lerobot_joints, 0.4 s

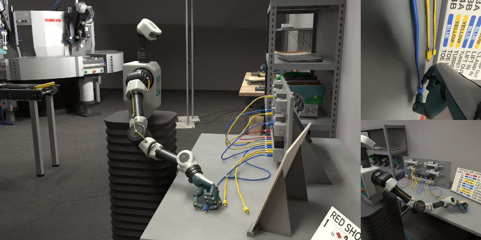R joints 13 44 57 0 -30 -14, 447 -735 6, -3 -79 -62, 100 1 -6, 12, tips 17 28 106, 17 66 108, 7 44 74, -10 40 66, -21 39 59. Torso joints 373. Base. Camera 635 -2028 651, -21 95 -22, 98 21 -1
{"j1.pos": 13.5, "j2.pos": 44.1, "j3.pos": 57.1, "j4.pos": -0.4, "j5.pos": -30.0, "j6.pos": -14.1, "grip.pos": 13, "thumb_x.pos": 17.0, "thumb_y.pos": 27.7, "thumb_z.pos": 106.1, "index_x.pos": 17.4, "index_y.pos": 66.3, "index_z.pos": 107.8, "middle_x.pos": 6.6, "middle_y.pos": 43.9, "middle_z.pos": 73.7, "ring_x.pos": -10.3, "ring_y.pos": 40.1, "ring_z.pos": 65.8, "little_x.pos": -21.2, "little_y.pos": 38.7, "little_z.pos": 59.4, "t1.pos": 372.5, "forward.pos": 0.0, "left.pos": 0.0, "turn_left.pos": 0.0}

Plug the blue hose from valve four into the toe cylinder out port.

{"j1.pos": 14.0, "j2.pos": 43.6, "j3.pos": 55.6, "j4.pos": -1.1, "j5.pos": -28.9, "j6.pos": -14.0, "grip.pos": 9, "thumb_x.pos": 17.0, "thumb_y.pos": 31.7, "thumb_z.pos": 106.1, "index_x.pos": 17.4, "index_y.pos": 62.2, "index_z.pos": 107.4, "middle_x.pos": 6.6, "middle_y.pos": 43.8, "middle_z.pos": 73.2, "ring_x.pos": -10.4, "ring_y.pos": 39.8, "ring_z.pos": 66.2, "little_x.pos": -20.8, "little_y.pos": 38.8, "little_z.pos": 59.4, "t1.pos": 372.4, "forward.pos": 0.0, "left.pos": -0.1, "turn_left.pos": 0.0}
